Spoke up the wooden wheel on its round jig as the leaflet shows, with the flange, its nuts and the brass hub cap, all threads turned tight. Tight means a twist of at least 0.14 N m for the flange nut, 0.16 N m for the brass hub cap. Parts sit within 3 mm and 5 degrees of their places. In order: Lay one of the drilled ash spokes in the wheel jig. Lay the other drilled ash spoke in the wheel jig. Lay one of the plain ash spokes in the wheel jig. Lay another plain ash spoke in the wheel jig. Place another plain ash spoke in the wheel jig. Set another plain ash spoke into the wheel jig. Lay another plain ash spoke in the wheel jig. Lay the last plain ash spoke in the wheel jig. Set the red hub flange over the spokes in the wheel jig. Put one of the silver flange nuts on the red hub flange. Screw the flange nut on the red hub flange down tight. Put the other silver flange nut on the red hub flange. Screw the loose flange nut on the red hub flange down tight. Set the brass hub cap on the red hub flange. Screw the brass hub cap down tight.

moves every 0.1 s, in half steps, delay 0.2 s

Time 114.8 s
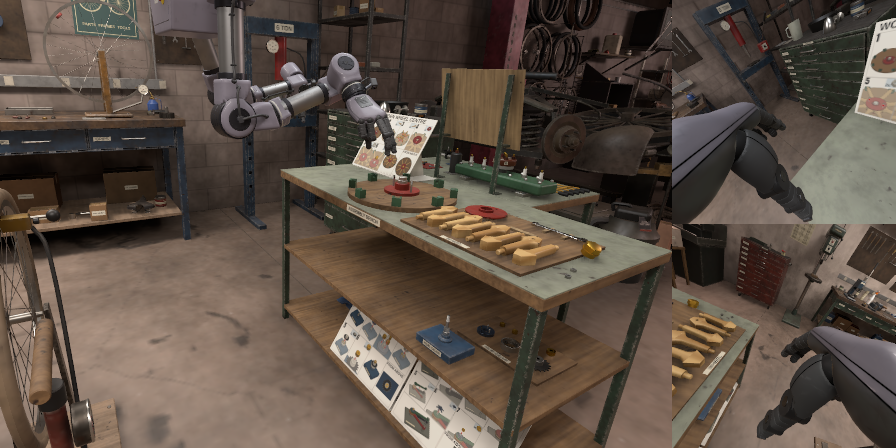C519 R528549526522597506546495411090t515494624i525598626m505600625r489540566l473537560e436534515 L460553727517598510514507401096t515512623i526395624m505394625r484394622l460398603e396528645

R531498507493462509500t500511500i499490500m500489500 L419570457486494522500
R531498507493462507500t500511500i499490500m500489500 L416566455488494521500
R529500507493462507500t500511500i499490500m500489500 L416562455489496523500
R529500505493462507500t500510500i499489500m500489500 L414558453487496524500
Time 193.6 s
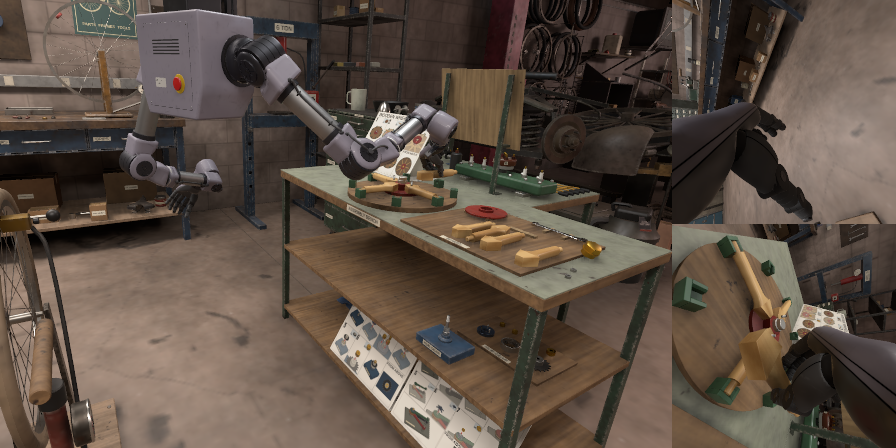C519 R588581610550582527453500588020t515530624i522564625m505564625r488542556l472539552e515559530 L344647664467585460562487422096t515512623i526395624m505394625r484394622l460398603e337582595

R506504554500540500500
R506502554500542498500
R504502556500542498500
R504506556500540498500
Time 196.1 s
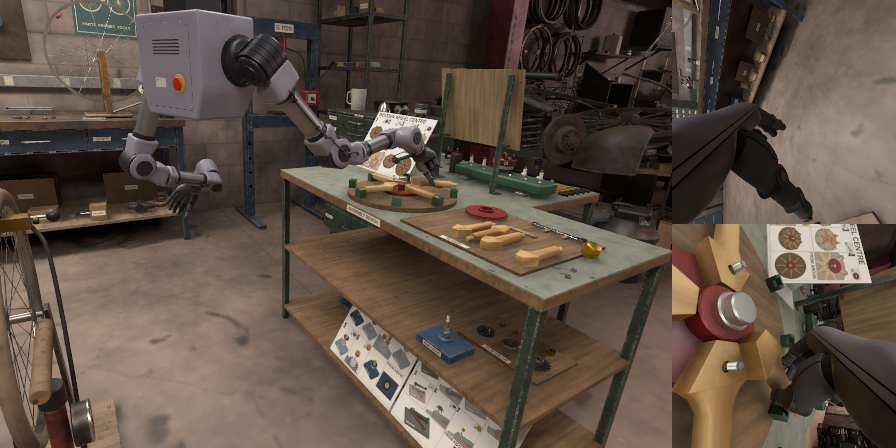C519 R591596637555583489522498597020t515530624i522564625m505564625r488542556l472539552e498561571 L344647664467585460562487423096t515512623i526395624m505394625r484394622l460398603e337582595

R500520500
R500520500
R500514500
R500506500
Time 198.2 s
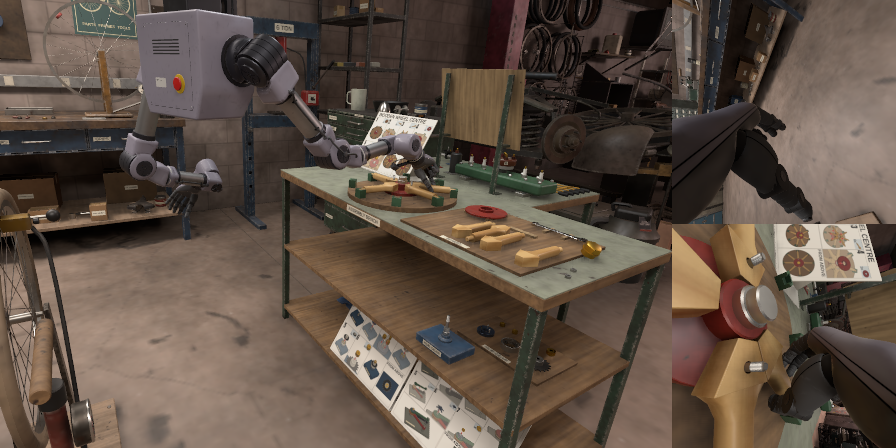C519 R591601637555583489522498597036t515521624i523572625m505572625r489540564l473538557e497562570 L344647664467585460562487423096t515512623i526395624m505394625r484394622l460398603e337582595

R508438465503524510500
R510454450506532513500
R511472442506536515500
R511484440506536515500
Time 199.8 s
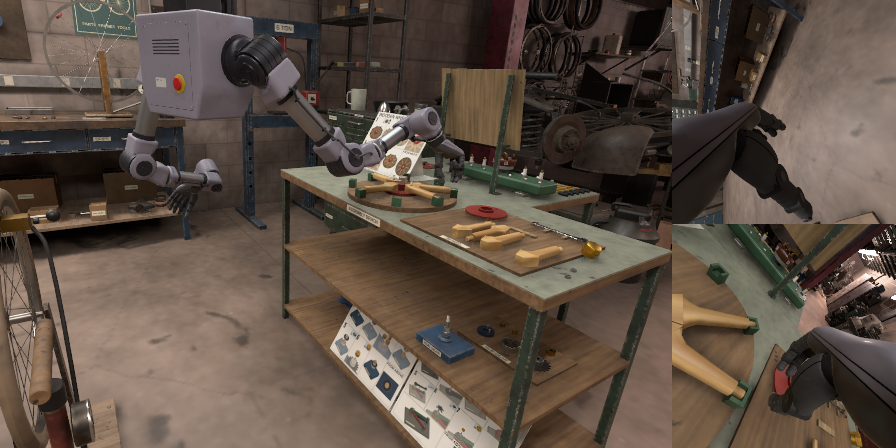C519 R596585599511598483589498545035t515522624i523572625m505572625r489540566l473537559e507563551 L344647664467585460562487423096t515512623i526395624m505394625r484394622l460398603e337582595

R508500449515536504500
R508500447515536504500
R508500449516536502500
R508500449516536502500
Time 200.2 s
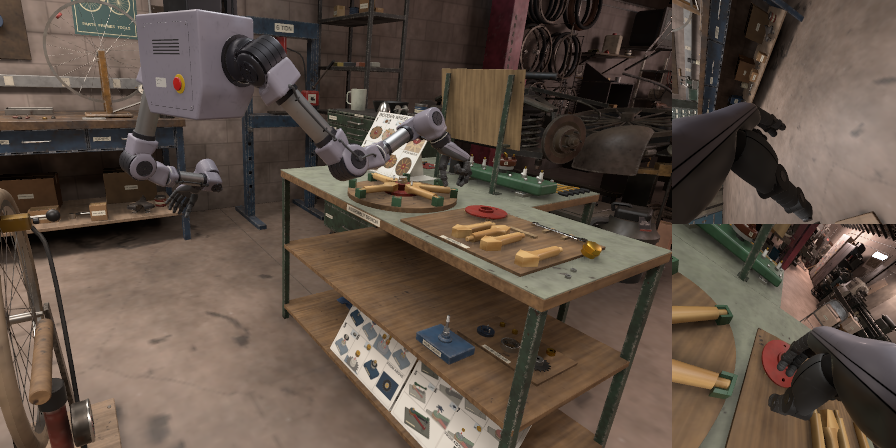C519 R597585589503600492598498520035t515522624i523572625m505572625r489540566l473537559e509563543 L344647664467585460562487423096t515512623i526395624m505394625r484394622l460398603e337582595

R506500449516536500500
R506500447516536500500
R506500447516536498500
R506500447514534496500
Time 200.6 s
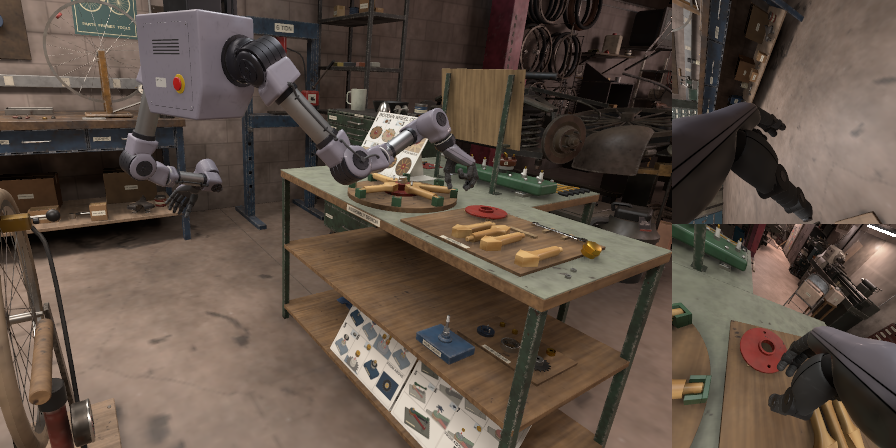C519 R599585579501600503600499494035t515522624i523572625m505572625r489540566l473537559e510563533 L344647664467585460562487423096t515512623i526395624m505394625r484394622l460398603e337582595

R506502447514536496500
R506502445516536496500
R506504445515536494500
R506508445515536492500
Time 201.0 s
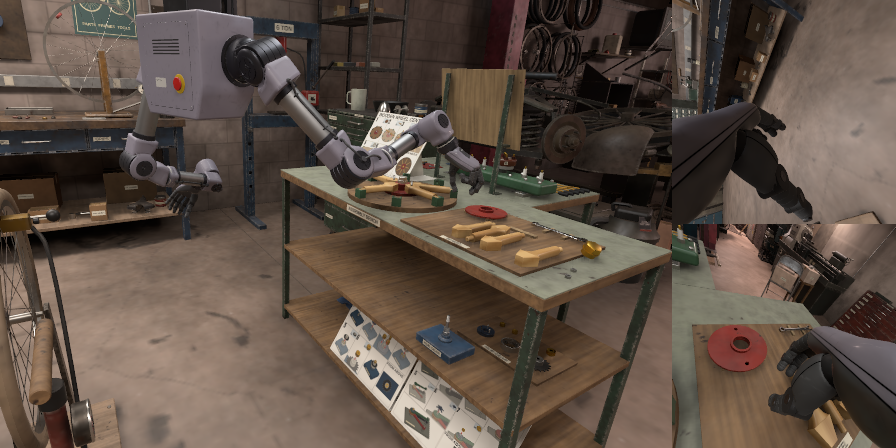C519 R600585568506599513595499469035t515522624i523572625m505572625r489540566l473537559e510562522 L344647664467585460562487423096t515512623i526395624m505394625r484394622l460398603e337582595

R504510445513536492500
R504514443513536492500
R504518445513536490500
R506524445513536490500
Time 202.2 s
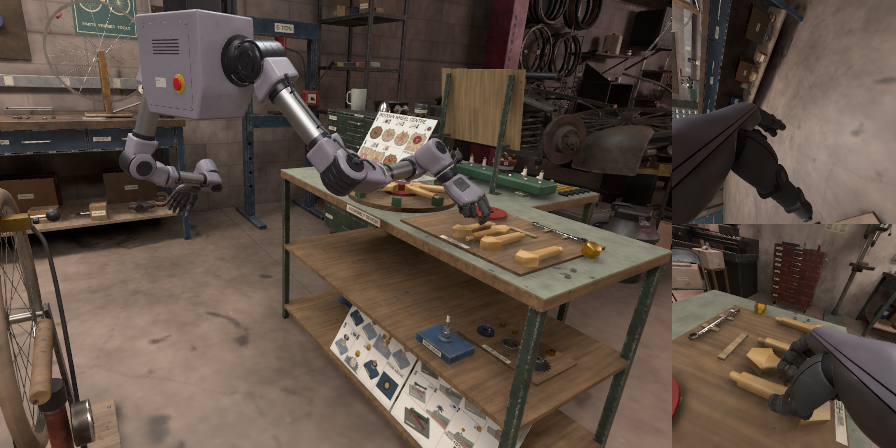C519 R603599542537590523554500416035t515522624i523572625m505572625r489540566l473537559e505562504 L344647664467585460562487423096t515512623i526395624m505394625r484394622l460398603e337582595

R500500500
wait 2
R498514498
R498530498502500500500
R498538500
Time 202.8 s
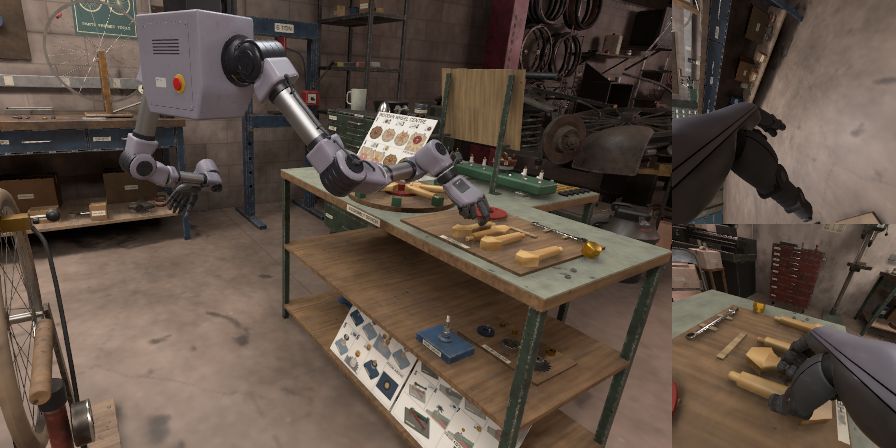C519 R603599542537590523553500415035t515522624i523572625m505572625r489540566l473537559e504563505 L344647664467585460562487423096t515512623i526395624m505394625r484394622l460398603e337582595

R498534500
R498522500
R498516496t500502500i500498500m500501501
Rt500505500i500495500m500503502
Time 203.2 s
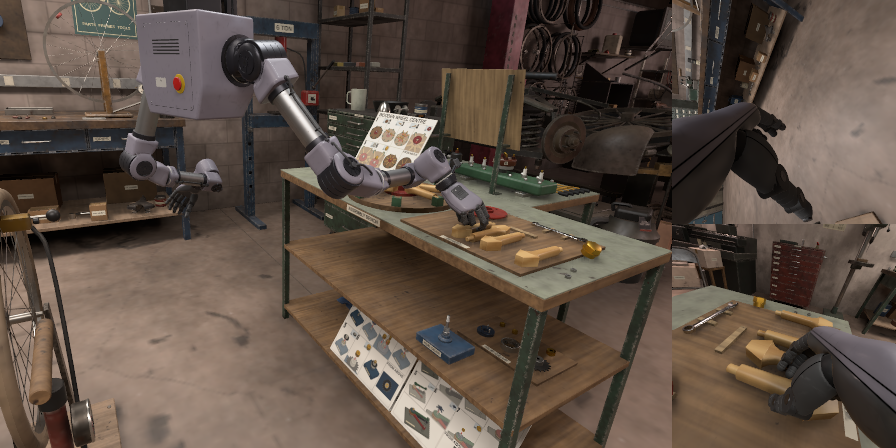C519 R603604542538590523553500415033t515522624i523572625m505568624r489540566l473537559e503565507 L344647665467585460562487423096t515512623i526395624m505394625r484394622l460398603e337582595

Rm500502501
Rt500505500i500495500
Rt500499500i500495500
Ri500495500
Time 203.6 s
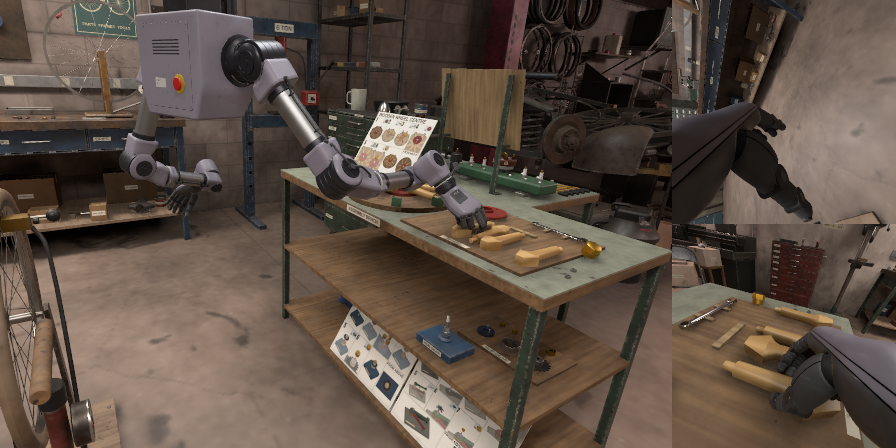C519 R603607542538590523553500415028t515526624i522568625m505568625r489540566l473537559e502566507 L344647664467585460562487423096t515512623i526395624m505394625r484394622l460398603e337582595

Rt501506498i500497499m500497499
Rt502520494i499492497m500491497r500501498l500500498
Rt503532489i499487495m500486495r500500497
Rt504532488i499482494m500486495l500500497
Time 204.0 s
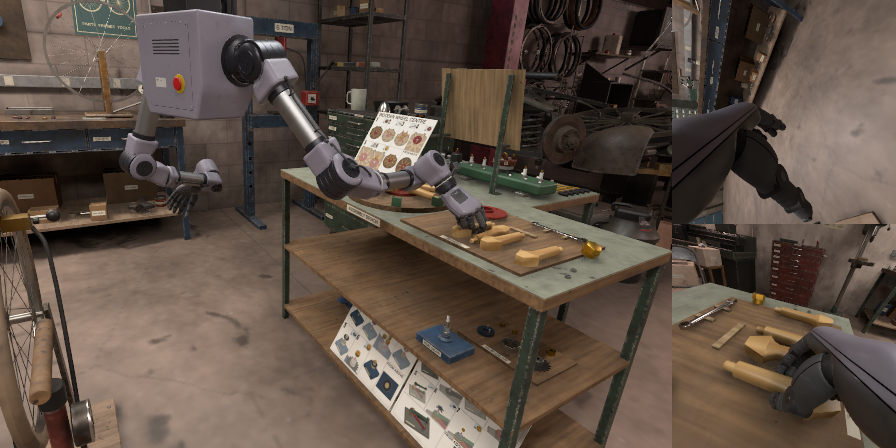C519 R603606542537590523553500415026t515525624i522564626m505569625r489540566l473537559e502565507 L344647664467585460562487423096t515512623i526395624m505394625r484394622l460398603e337582595

Rt504530488i499482493r500500497
Ri498481493m500486494r500500497l500500498
Rl500500498
Rr500500497l500500498
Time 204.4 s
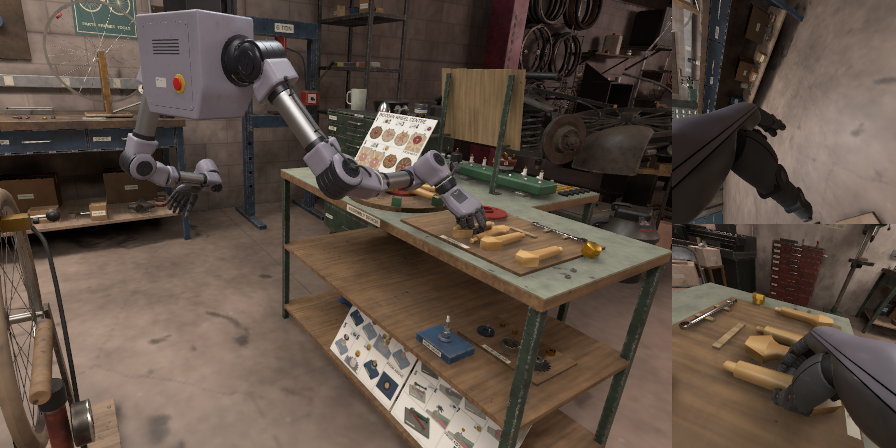C519 R603607542537590523553500415020t514530624i522564625m505566624r489540562l473537556e502565507 L344647664467585460562487423096t515512623i526395624m505394625r484394622l460398603e337582595

hold
R500496500r500501497l500501498
R500478500
R500454502
R497426510499494506500r500501499l500501498
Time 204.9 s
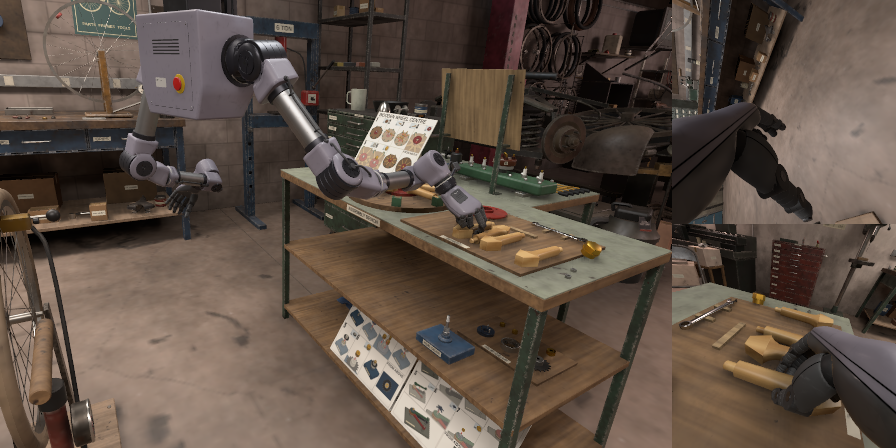C519 R603606542537590524553500415020t514530624i522564625m505566624r489540558l473538554e502565507 L344647664467585460562487423096t515512623i526395624m505394625r484394622l460398603e337582595

R491408523497488512500
R482420540498480518500
R474442555499472524500r500501499l500501499
R467466564499468526500
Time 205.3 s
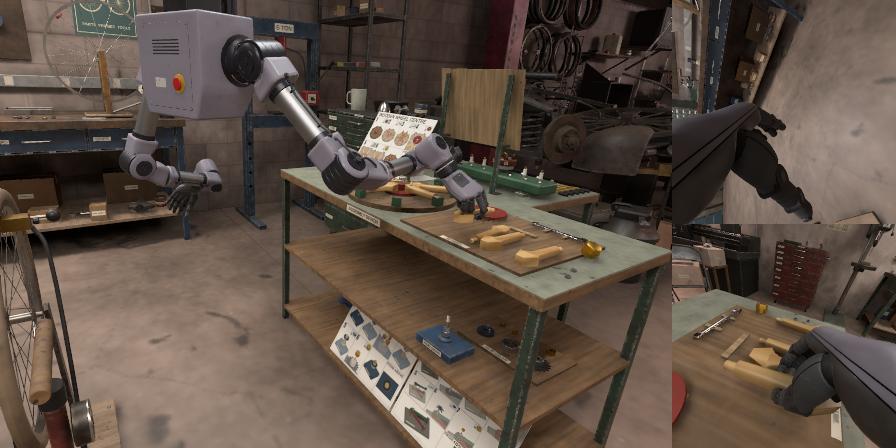C519 R602593544533591524556502417020t514530624i522564625m505566624r488542557l473539552e506560503 L344647664467585460562487423096t515512623i526395624m505394625r484394622l460398603e337582595

R467478564499466524500
R467486566501466524500
R467490566501466522500
R466494568502464520500
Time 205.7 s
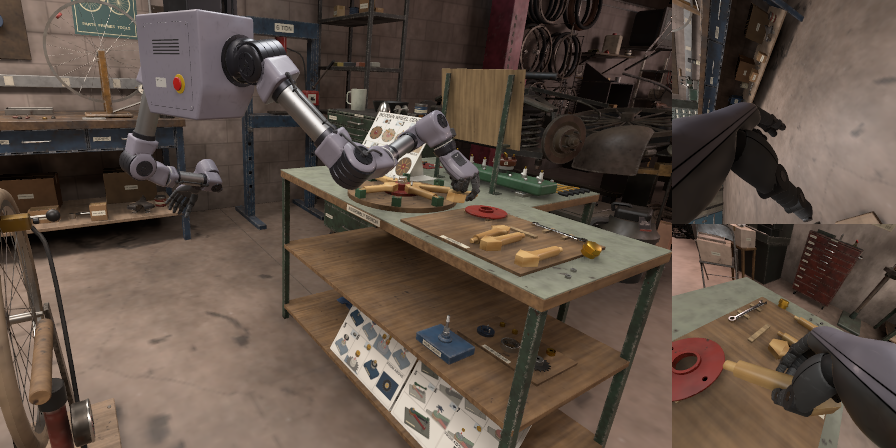C519 R595585556512595528571511431020t514530624i522564625m505566624r488543556l472540551e510558508 L344647664467585460562487423096t515512623i526395624m505394625r484394622l460398603e337582595

R466498568502462518500
R465500566504462516500
R466500568506462515500
R466500568506462513500
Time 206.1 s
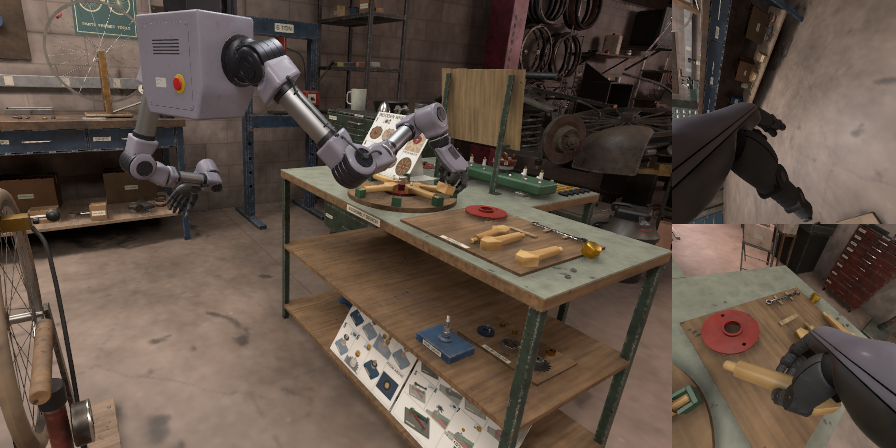C519 R587583570491595529584523451020t514530624i522564625m505566624r488543556l472540551e511561517 L344647664467585460562487422096t515512623i526395624m505394625r484394622l460398603e337582595

R465500566506462513500
R463500567507462511500t506530488
R463500567507462509500
R463500567509460507500
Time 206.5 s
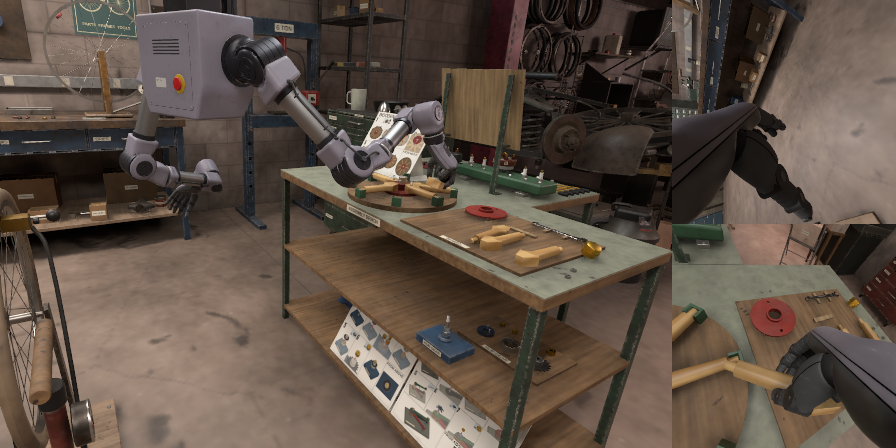C519 R579583584474592528591533476020t514530624i522564625m505566624r488543556l472540551e511563527 L344647664467585460562487422096t515512623i526395624m505394625r484394622l460398603e337582595

R463500567509460507500
R465500564511462505500
R465500562511462505500
R465500560510462503500
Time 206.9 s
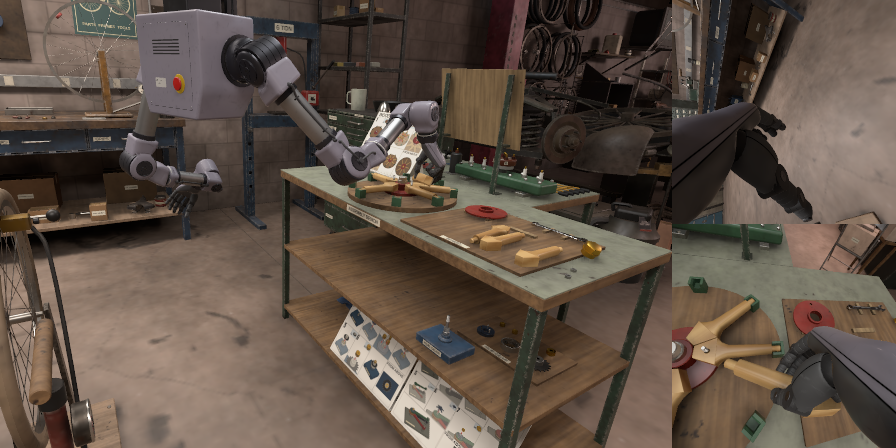C519 R571583598461589524592539504020t515530624i522564625m505565624r488543556l472540551e509564537 L344647664467585460562487422096t515512623i526395624m505394625r484394622l460398603e337582595

R467500560510462501500
R465500562512462501500
R465500560514460500500
R464498558514462498500
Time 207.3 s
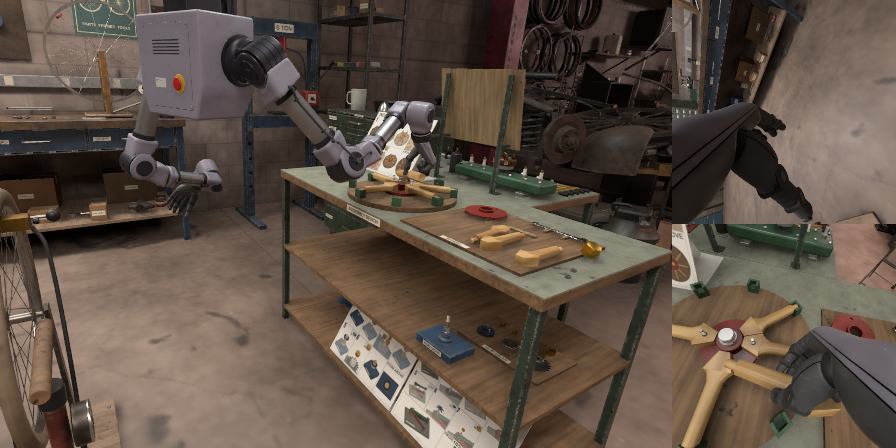C519 R564583610454587518586539531020t515530624i522564625m505565624r488543556l472540551e507565545 L344647664467585460562487422096t515512623i526395624m505394625r484394622l460398603e337582595

R466498556514464496500
R464500558516462496500
R464500556516462496500
R466500554517464494500
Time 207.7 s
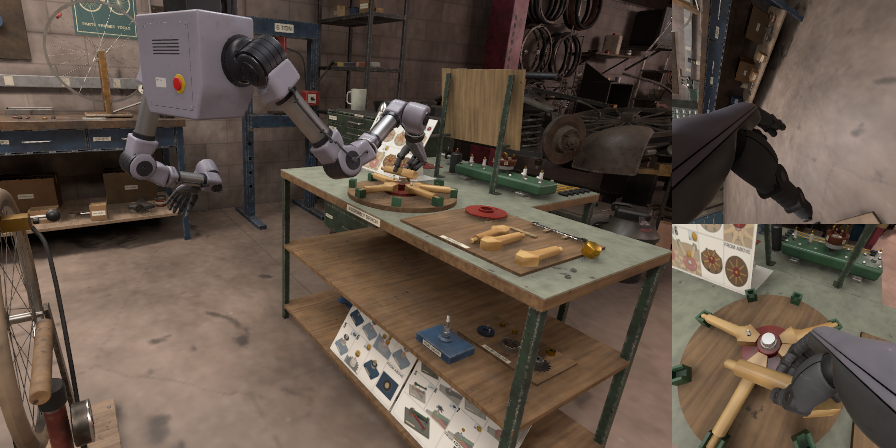C519 R556583622450586513574534557020t515530624i522564625m505565624r488543556l472540551e504565553 L344647664467585460562487422096t515512623i526395624m505394625r484394622l460398603e337582595

R466498552517466492500
R466498552517466492500
R464500552517464492500t503530487
R466500550519466492500
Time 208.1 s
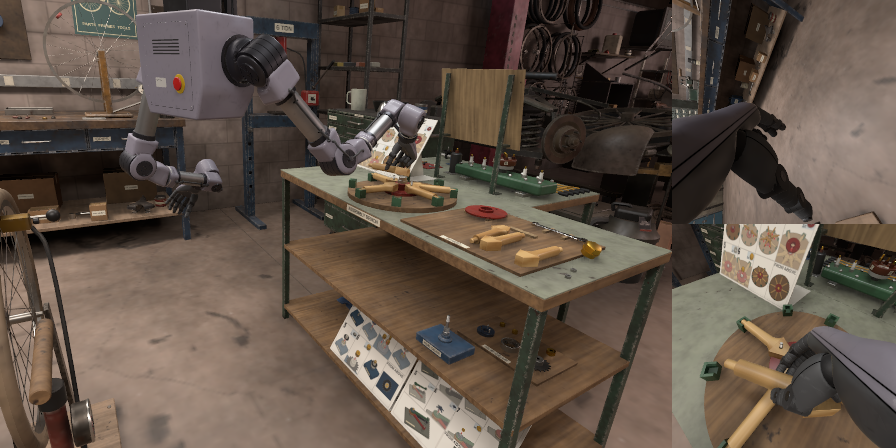C519 R549583634451587510557524579020t515530624i522564625m505565624r488543556l472540551e501564560 L344647664467585460562487422096t515512623i526395624m505394625r484394622l460398603e337582595

R466502550519466492500
R467514546519468490500
R471526542517472490500
R481536524511482495500
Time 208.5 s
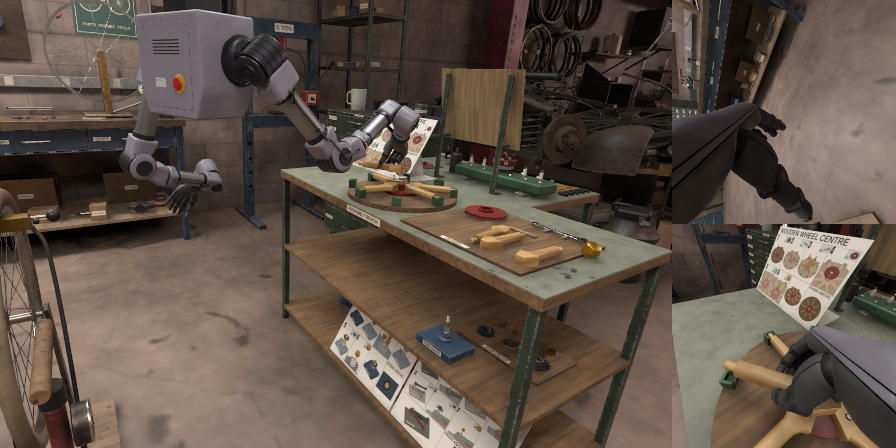C519 R542584644454588509537510593020t514530624i522564625m505565624r488543556l472540551e498563566 L344647664467585460562487422096t515512623i526395624m505394625r484394622l460398603e337582595

R491540511506492497500
R500528500
R500510500
R500502500
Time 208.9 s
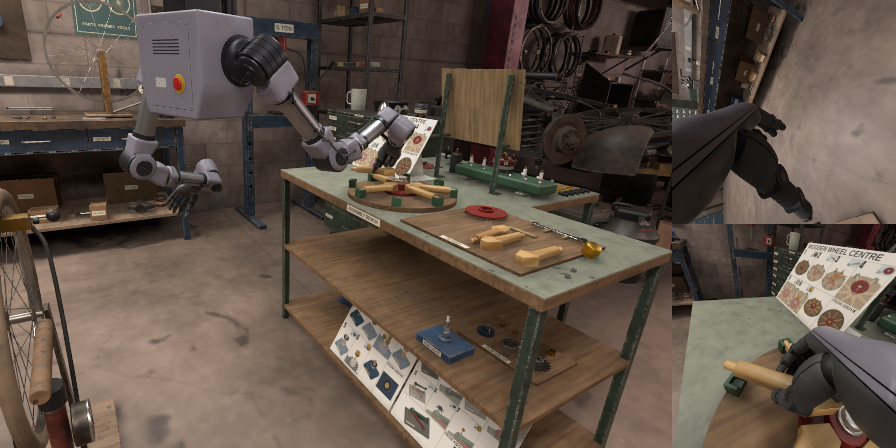C519 R538590650457590510523500597020t514530624i522564625m505565624r488543556l472540551e496564569 L344647664467585460562487423096t515512623i526395624m505394625r484394622l460398603e337582595

hold
hold
hold
R500502500502502500500
R500506498504504498500
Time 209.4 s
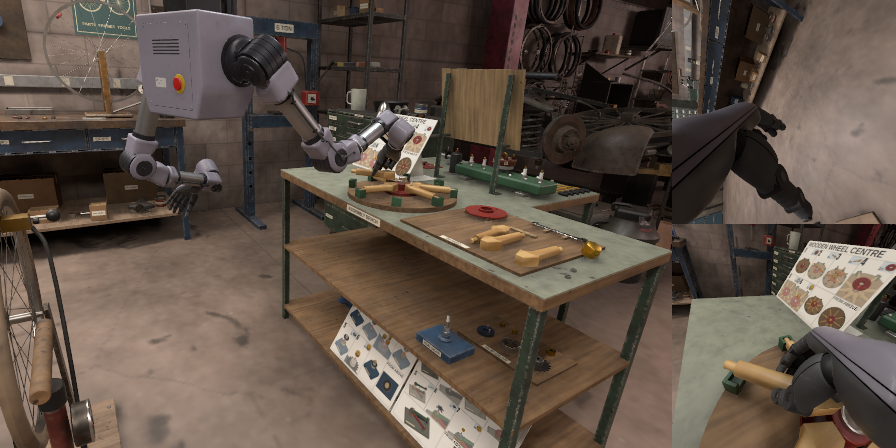C519 R538592650457590510523500597020t514530624i522564625m505565624r488543556l472540551e495564569 L344647664467585460562487423096t515512623i526395624m505394625r484394622l460398603e337582595

R500510498504506498500
R500510498
R500510500
R502512500
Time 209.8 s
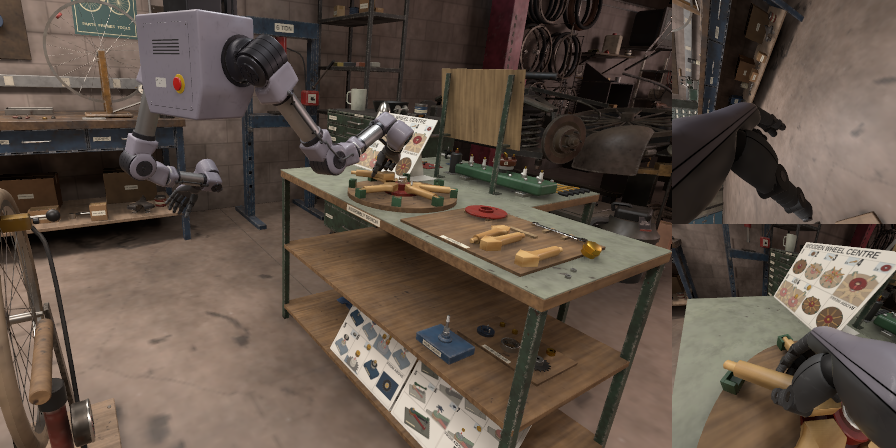C519 R538593650458590513526498597020t514530624i522564625m505565624r488543556l472540551e494566567 L344647664467585460562487423096t515512623i526395624m505394625r484394622l460398603e337582595

R502512500
R502512500t505530488
R502512500
R504510500
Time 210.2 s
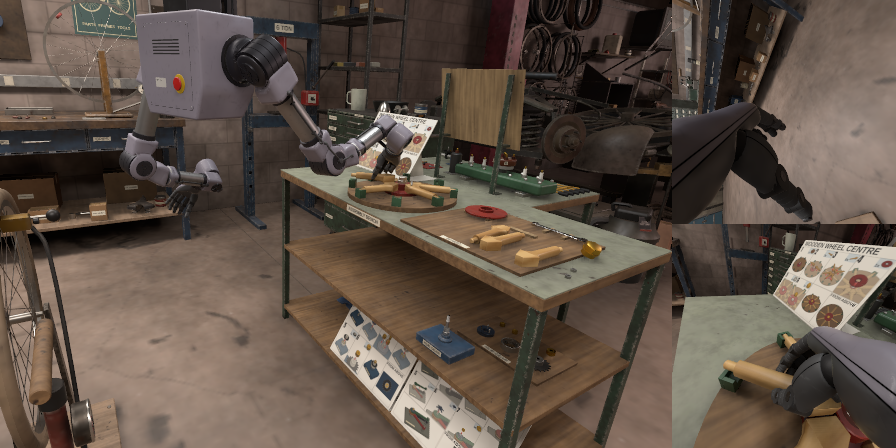C519 R538596650458590513526498596020t514530624i522564625m505565624r488543556l472540551e494566567 L344647664467585460562487423096t515512623i526395624m505394625r484394622l460398603e337582595

R504510500
R502510500
R500512500
R500514500
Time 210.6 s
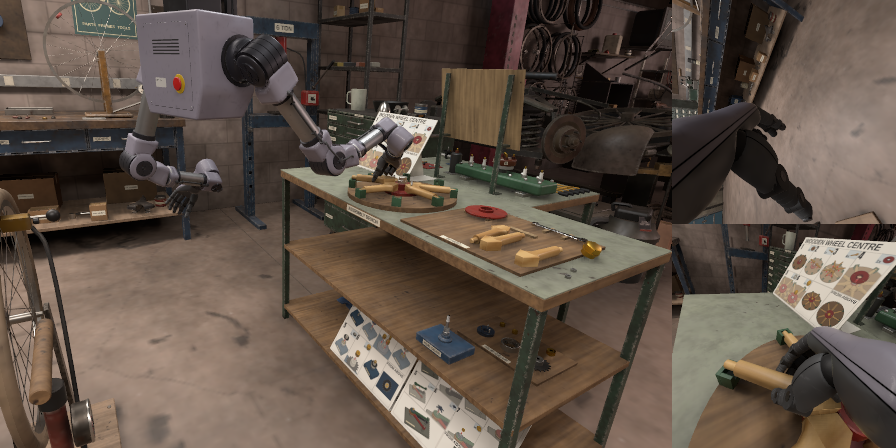C519 R539598650458590513526498597020t515530624i522564625m505565624r488543556l472540551e494566567 L344647664467585460562487423096t515512623i526395624m505394625r484394622l460398603e337582595

R500512500
R500510500
R498510500
R498508500
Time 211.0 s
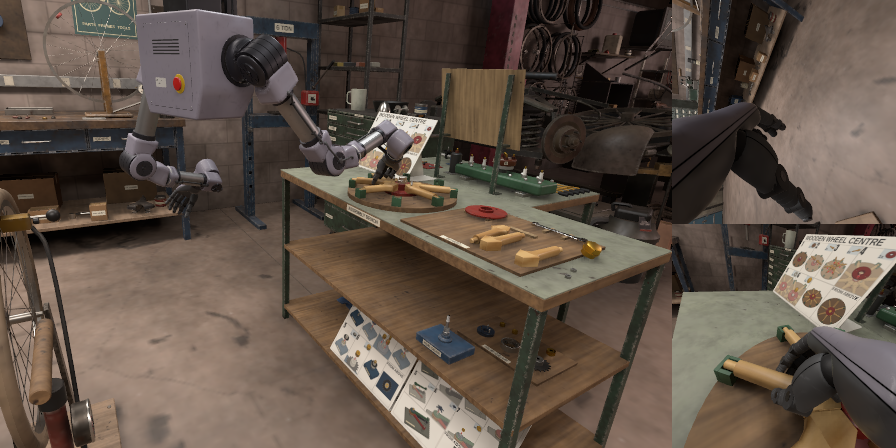C519 R539601650458590513526498596020t515530624i522564625m505565624r488543556l472540551e494566567 L344647664467585460562487423096t515512623i526395624m505394625r484394622l460398603e337582595

hold
hold
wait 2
R500500500
hold
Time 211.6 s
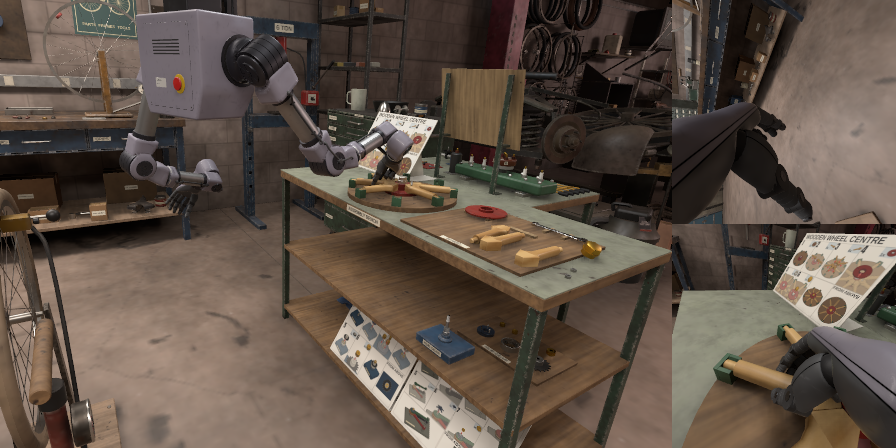C519 R538601650459590513526498597020t515530624i522564625m505565624r488543556l472540551e493567566 L344647664467585460562487423096t515512623i526395624m505394625r484394622l460398603e337582595

hold
hold
R500500500
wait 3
Rt503522493i499487496m500490496
R500502500t501506498i500496499m500497499
R500504500t500499500i500501500m500501500
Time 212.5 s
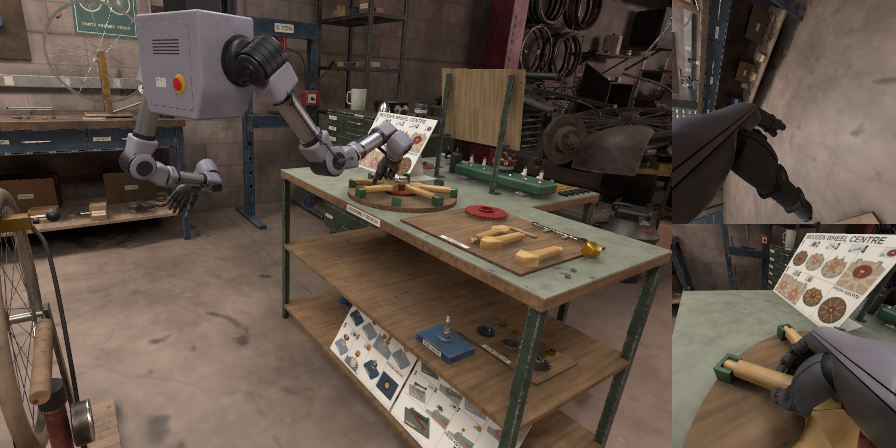C519 R538601650458590513526498597020t515530624i522564625m505565624r488543556l472540551e494567566 L344647664467585460562487423096t515512623i526395624m505394625r484394622l460398603e337582595

hold
Ri500501500m500501500
Rt500500499i500501500m500501500
Rt500497500i500503500m500503500
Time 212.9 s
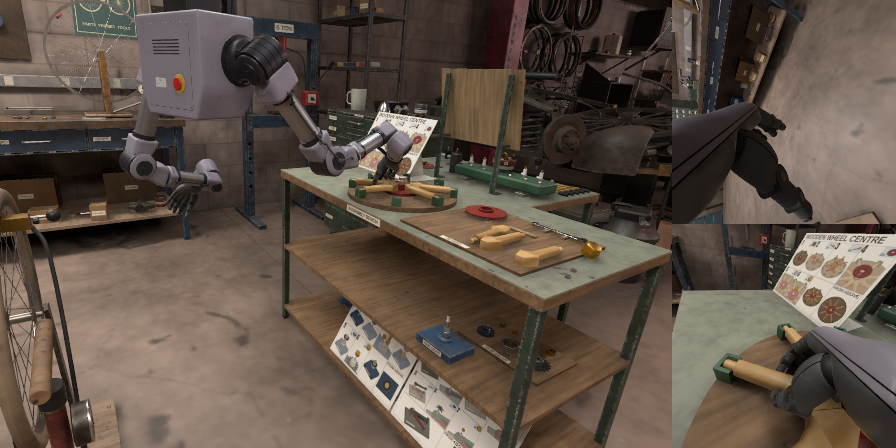C519 R539602650458590513526498596024t515528624i522566625m505567624r488543556l472540551e494567566 L344647664467585460562487423096t515512623i526395624m505394625r484394622l460398603e337582595

Rt500493500i501506500m500506500r500499503l500499503
Ri500504500r500499505l500499504
Rt500497501m500503501r500499505l500499505
R500496500m500500501r500499506l500499505
R500484500t500501500m500498501r500499505l500499504
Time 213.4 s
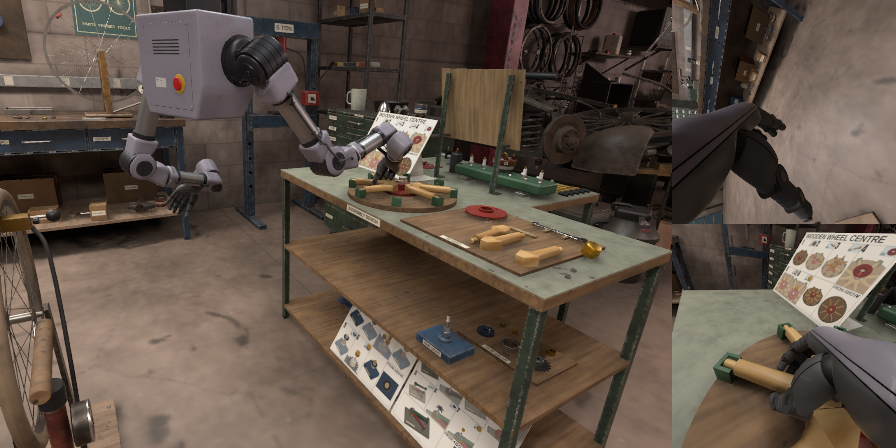C519 R538602650458590513526498596034t515522624i523571625m505572624r488542558l473539553e493567566 L344647664467585460562487423096t515512623i526395624m505394625r484394622l460398603e337582595

R500468500r500499504l500499503
R500446500m500499500
R500432500
R502426500r500500501l500500501
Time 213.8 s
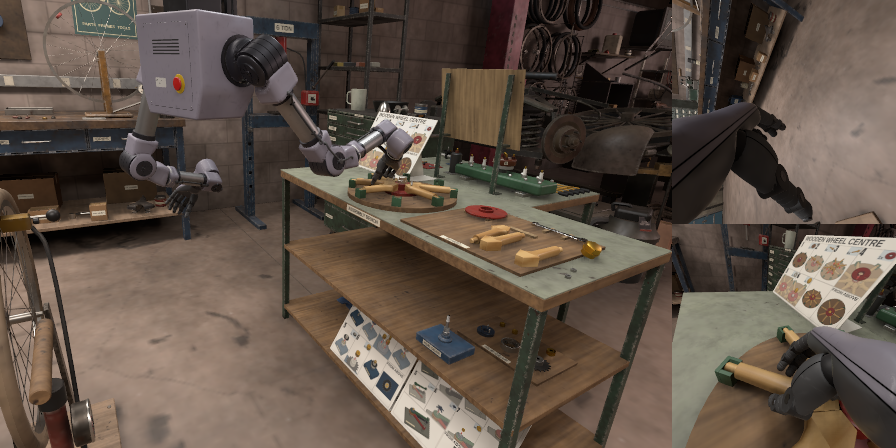C519 R538599650459590514526498596034t515522624i523571625m505571625r489541565l473538558e494567566 L344647664467585460562487423096t515512623i526395624m505394625r484394622l460398603e337582595

R502434500
R500446500
R500462500
R500484500
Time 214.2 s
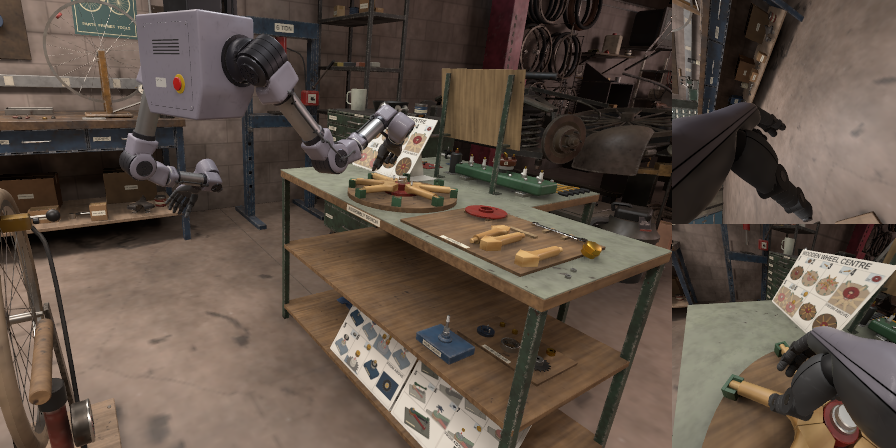C519 R539585650459590514526498596034t515522624i523571625m505571625r489540566l473538559e496565568 L344647664467585460562487423096t515512623i526395624m505394625r484394622l460398603e337582595

hold
hold
B500499499
B497490492
B493476481
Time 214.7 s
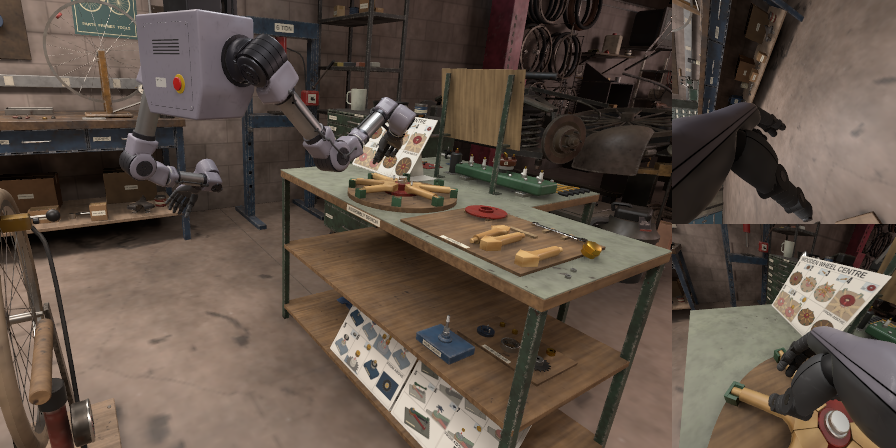C519 R539580650459590513526498596034t515522624i523571625m505571625r489540566l473538560e497563568 L344647664467585460562487423096t515512623i526395624m505394625r484394622l460398603e337582595

B488460470
B485450462
B484446458
B484448460
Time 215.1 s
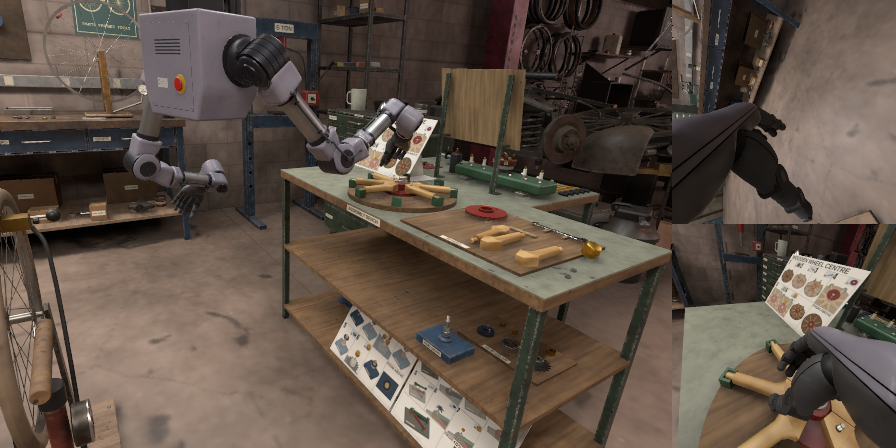C519 R547580637459590515531498595034t515523624i523571625m505571625r489540566l473538560e502563557 L353647660465585461558487420096t515512623i526395624m505394625r484394622l460398603e344582591

B487457467
B491471477
B496487490
hold
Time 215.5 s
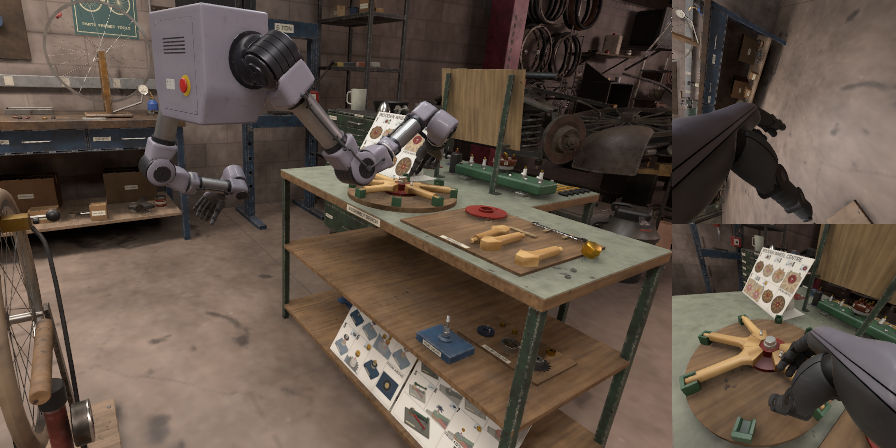C519 R568580600461590520541498591034t515522624i523571625m505571625r489540566l473538560e514563527 L378647645461585465549487414096t515512623i526395624m505394625r484394622l460398603e360582579

R495500509
hold
hold
hold
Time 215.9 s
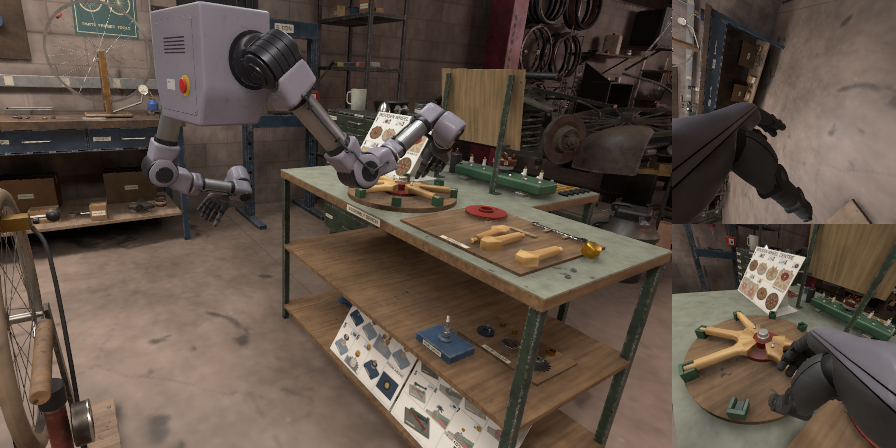C519 R570580596461590521543497590034t515522624i523571625m505571625r489540566l473538560e515563522 L381647644460585466547488413096t515512623i526395624m505394625r484394622l460398603e362582577

hold
hold
hold
hold
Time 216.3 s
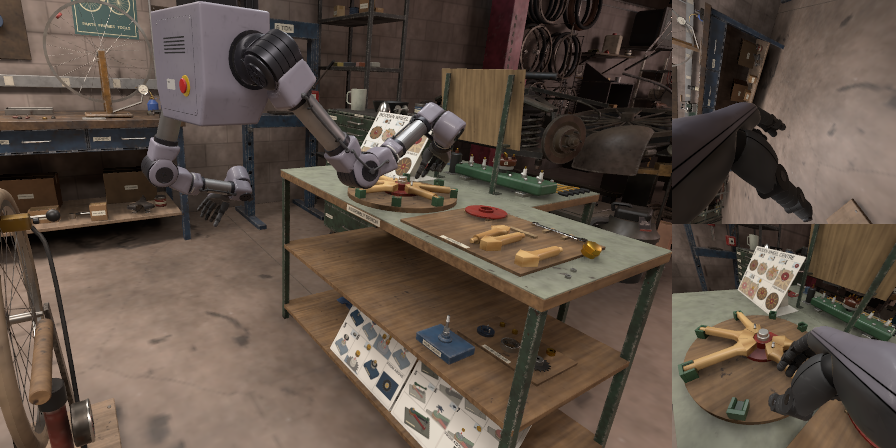C519 R570580595461590521543498590034t515522624i523571625m505571625r489540566l473538560e515563523 L381647644460585466547487413096t515512623i526395624m505394625r484394622l460398603e362582577

R509500487498496496500
R519502472495490491500
R531502452494484483500
R536502442492478479500
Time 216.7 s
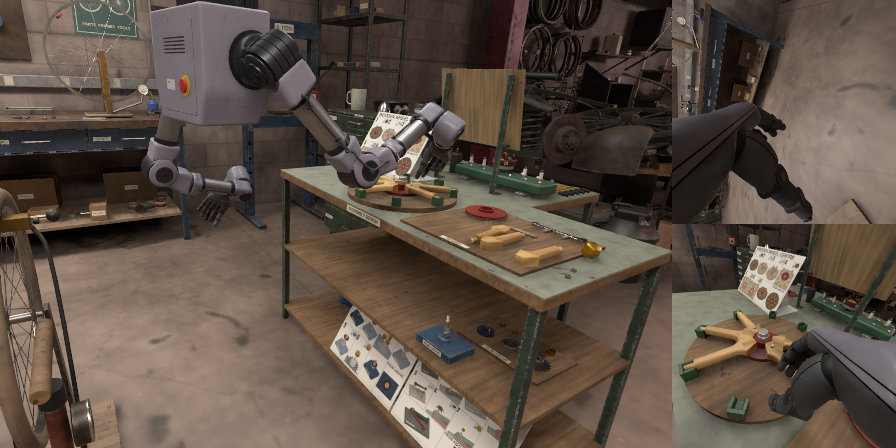C519 R571580594462590520542498591034t515522624i523571625m505571625r489540566l473538560e515563522 L381647644460585466547487413096t515512623i526395624m505394625r484394622l460398603e362582577

R539504437491476475500
R539504439493474473500
R536506442493474473500
R533506440493474473500
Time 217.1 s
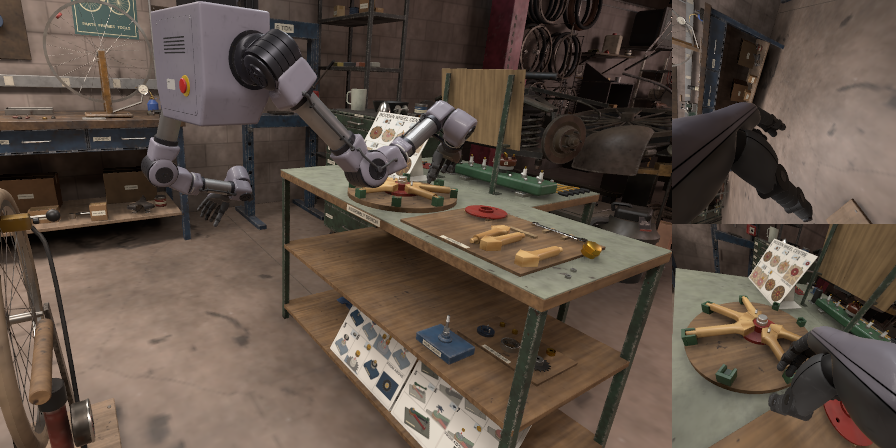C519 R578581583474596510528498596034t515522624i523571625m505571625r489540566l473538560e520561516 L381647644460585466547487413096t515512623i526395624m505394625r484394622l460398603e362582577

R534504442495474472500
R534504444497474472500
R534504444499474472500
R532506444499476472500
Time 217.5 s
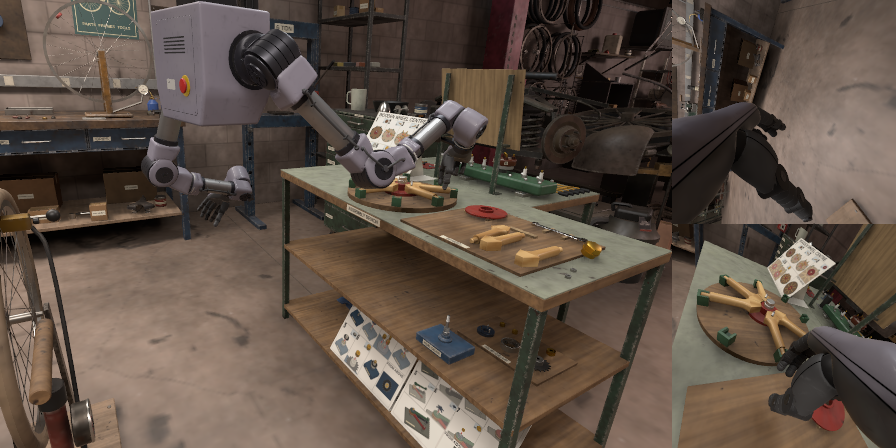C519 R586582570492600502510498600034t515522624i523571625m505571625r489540566l473538560e523560509 L381647644460585466547487413096t515512623i526395624m505394625r484394622l460398603e362582577

R530506444501476474500
R532506444503476473500
R532508442503474471500
R534510442505474471500
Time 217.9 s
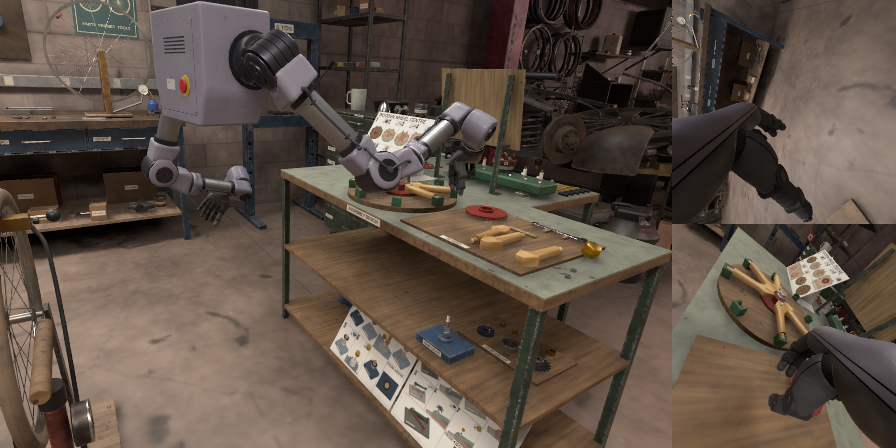C519 R594583559512599502491499600034t515522624i523571625m505571625r489540566l473538560e525560499 L381647644460585466547487413096t515512623i526395624m505394625r484394622l460398603e362582577

R533514440507474473500
R533518440507476473500
R535524438509474473500
R534532442511474475500
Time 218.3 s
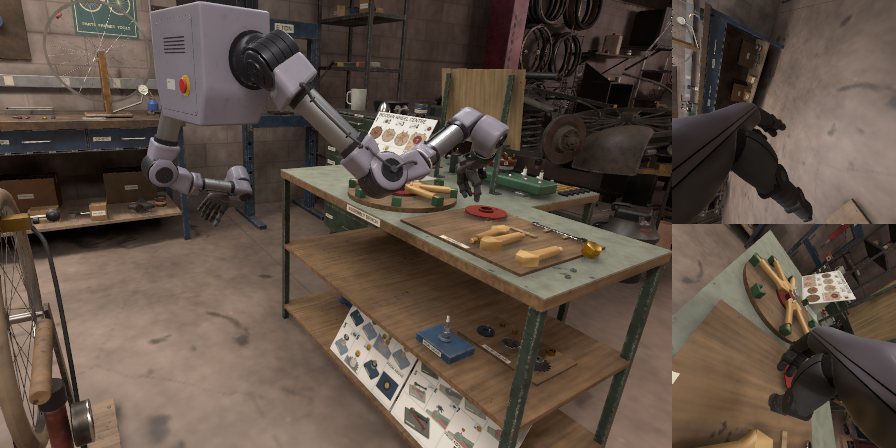C519 R601585547530595509473499596034t515522624i523571625m505571625r489540566l473538560e527558485 L381647644460585466547487413096t515512623i526395624m505394625r484394622l460398603e362582577

R530544446511476477500
R525552455509478477500
R515550470508482483500
R506538485507488489500
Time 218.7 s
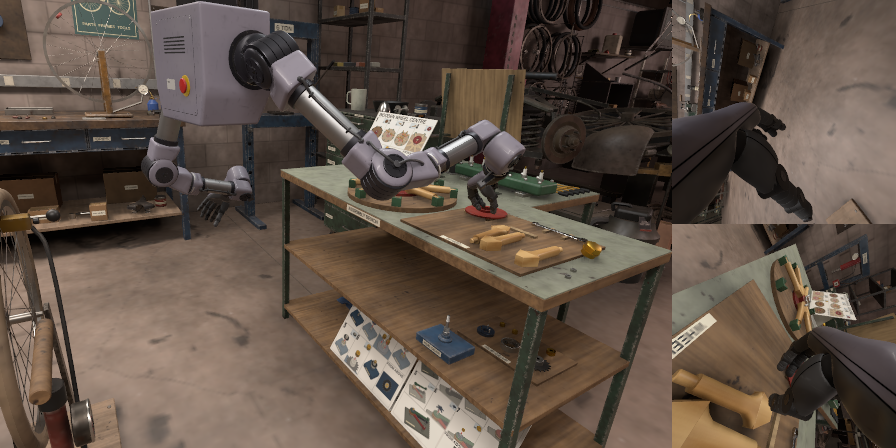C519 R608591536544587523455499590034t515522624i523571625m505571625r489540566l473538560e527555473 L381647644460585466547487413096t515512623i526395624m505394625r484394622l460398603e362582577

R504524496503494494500
hold
hold
R500500500
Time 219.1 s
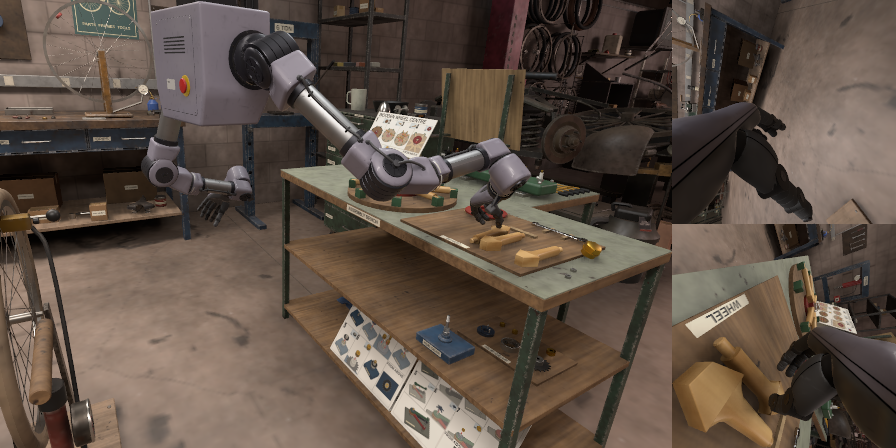C519 R611599532550581531447500585034t515522624i523571625m505571625r489540566l473538560e526555471 L381647644460585466547487413096t515512623i526395624m505394625r484394622l460398603e362582577

hold
hold
R500506498500496500500
R501512494500490500500
R503518492500488500500
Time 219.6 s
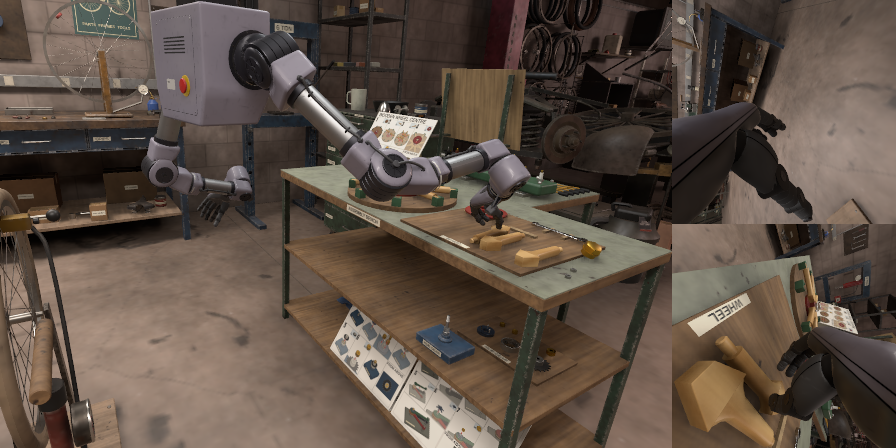C519 R611599532550581531447500585034t515522624i523571625m505571625r489540566l473538560e526555472 L381647644460585466547487413096t515512623i526395624m505394625r484394622l460398603e362582577

R503524494500488500500
R502528498500492500500
R500528500
R498518500
